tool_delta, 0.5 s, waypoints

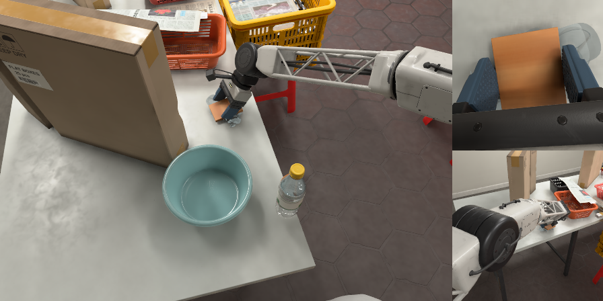R -45 821 693, -54 82 -20, -35 0 94, 69. Camera 1597, -4 84 54, 100 4 0

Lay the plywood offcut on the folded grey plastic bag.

R508499489500500500490
